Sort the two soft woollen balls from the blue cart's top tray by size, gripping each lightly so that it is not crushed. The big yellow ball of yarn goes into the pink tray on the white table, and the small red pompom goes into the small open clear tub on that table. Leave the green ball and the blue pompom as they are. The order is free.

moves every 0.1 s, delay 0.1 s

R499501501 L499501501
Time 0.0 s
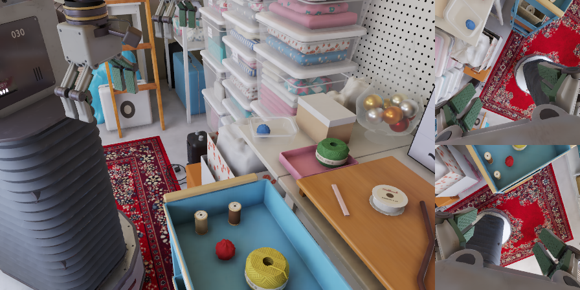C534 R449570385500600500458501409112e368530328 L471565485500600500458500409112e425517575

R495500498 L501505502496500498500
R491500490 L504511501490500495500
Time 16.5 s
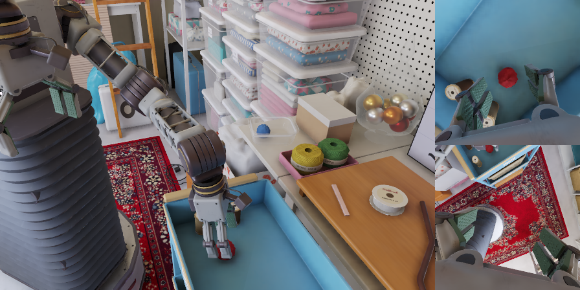C534 R430570361500600500458501409112e343538316 L503650375519598496483500401076e446604467

L501518501
L501513501
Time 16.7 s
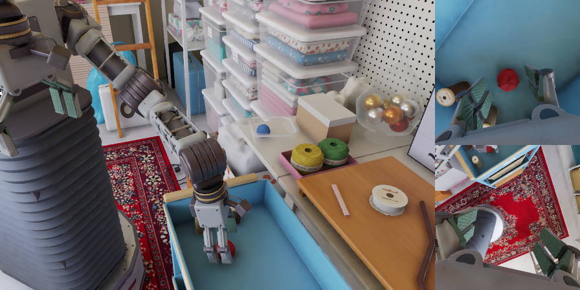C534 R430570361500600500458501409112e344538316 L504653375519598496483500401076e446605467

L500507501
L499502501500500500500
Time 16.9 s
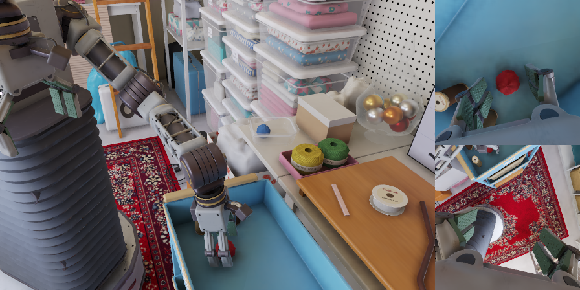C534 R430570361500600500458501409112e344538316 L504656375519598496483500401076e445605467

hold
L500500502500500500461
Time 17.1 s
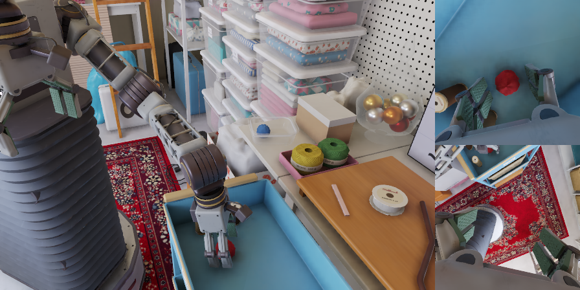C534 R430570361500600500458501409112e344538316 L504656375519598497483500401076e445605466

hold
hold
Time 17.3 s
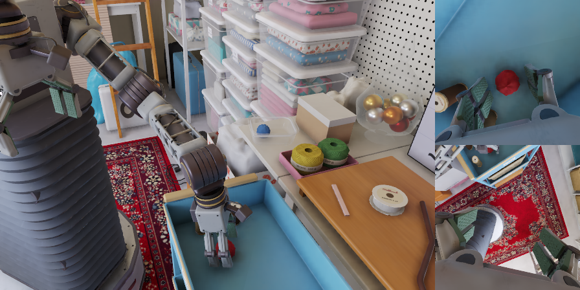C534 R430570361500600500458501409112e344538316 L504656375519598497483500401060e445605466

hold
hold
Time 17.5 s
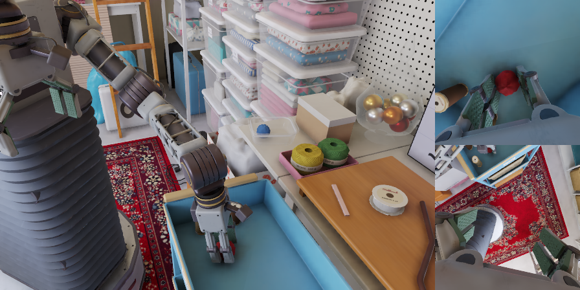C534 R430570361500600500458501409112e344538316 L504656375519598497483500401042e445605466

hold
hold
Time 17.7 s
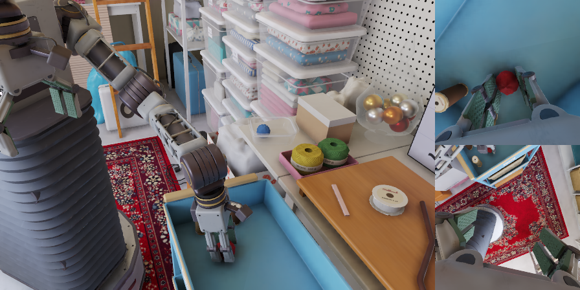C534 R430570361500600500458501409112e344538316 L504656375519598497483500401039e445605466

hold
hold
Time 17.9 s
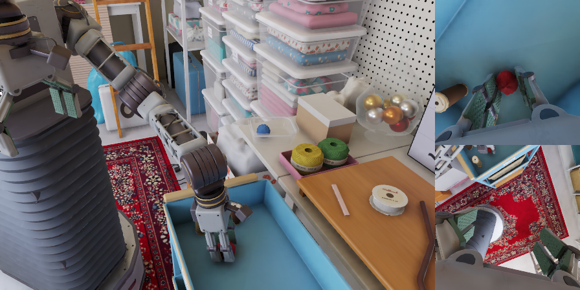C534 R430570361500600500458501409112e344538316 L504656375519598497483500401038e445605466

L500491504
L502480507
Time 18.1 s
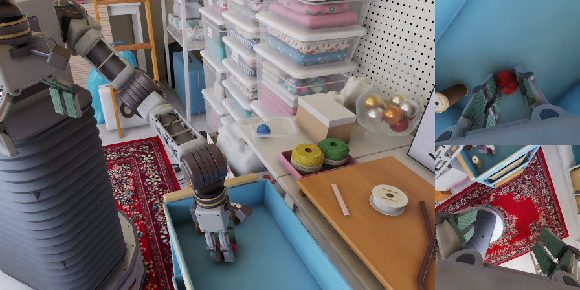C534 R430570361500600500458501409112e344538316 L504654376519598497483500401038e446605467

L504467511
L506458516
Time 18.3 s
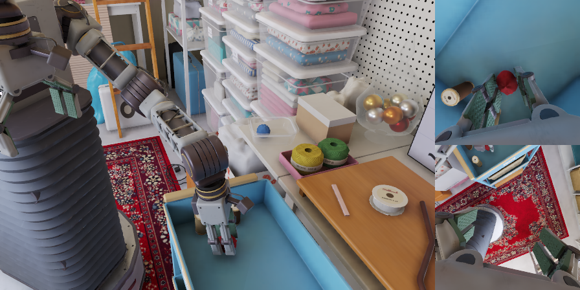C534 R430570361500600500458501409112e344538316 L505648378519598496483500401038e448605469

L510456525e517490517
L513460532
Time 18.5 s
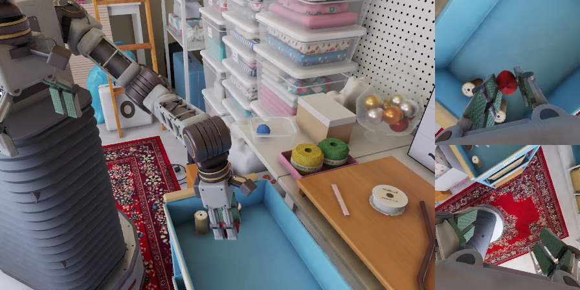C534 R430570361500600500458501409112e344538316 L507638382519598496483499402038e451603473

L516469540500498500500
L518478546500497500500
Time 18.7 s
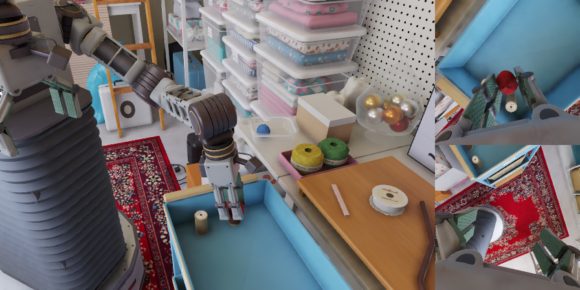C534 R430570361500600500458501409112e344538316 L510630391519598496484499401038e454603479

L520489550500497501500
L521496551501496501500
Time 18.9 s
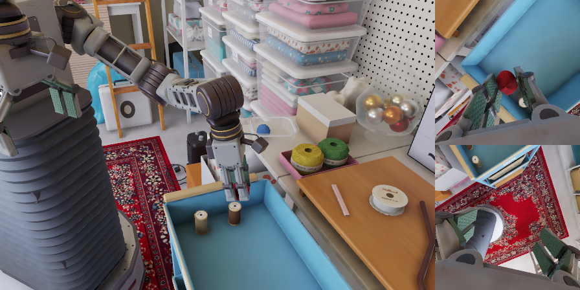C534 R430570361500600500458501409112e343538316 L514628401519598496486499401038e457605487

L521500552501496500500
L521500551500497500500
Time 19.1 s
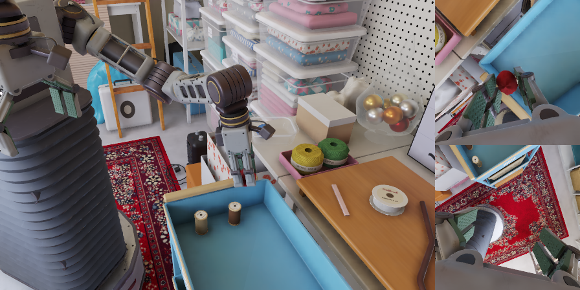C534 R430570361500600500458501409112e343538316 L519627412519598497489500401038e458607494

L521500552500497501500e507501534
L520501552501497500500e506499533
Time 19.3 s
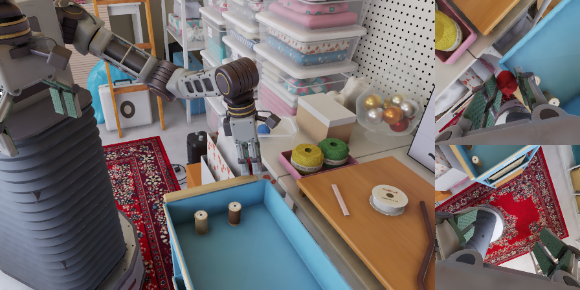C534 R430570361500600500458501409112e343538316 L523627423519598498491499400038e459608502

L521501551500497500500e504499532
L520501551500496500500
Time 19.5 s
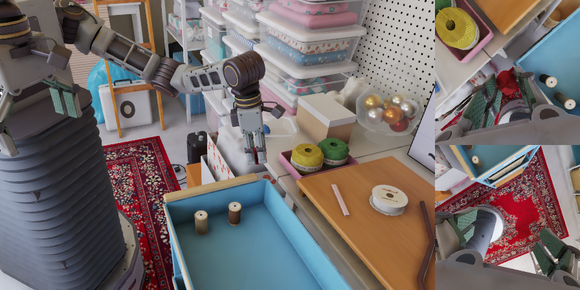C534 R430570361500600500458501409112e343538316 L528627434519598498493499400038e460609510

R499501501 L521500552500496500500
L520501551500497500500
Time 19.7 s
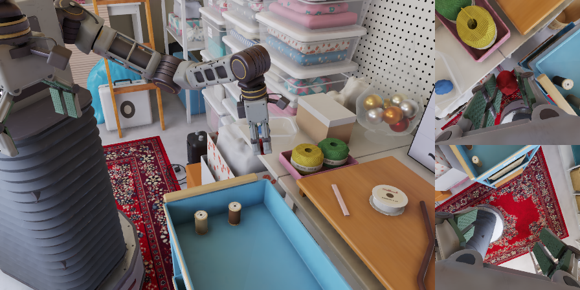C534 R430570361500600500458501409112e343538316 L531627442519598498495499400038e460609514

L520501551501497500500
L520501551501497500500
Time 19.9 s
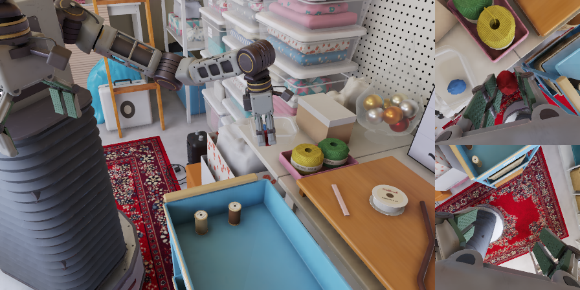C534 R430570361500600500458501409112e343538316 L537627456519598499498500400038e460609524

L520502549500496500500
L519502547500496500500
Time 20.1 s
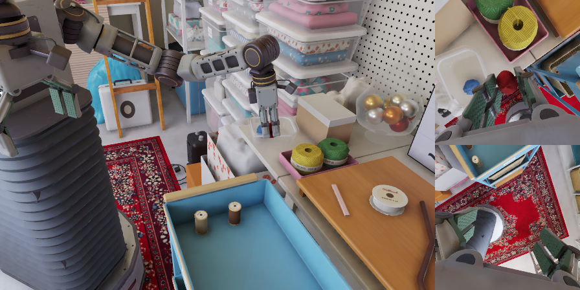C534 R430570361500600500458501409112e343538316 L541628467519598500501500400038e459608529

L518504544500497500500
L516506541
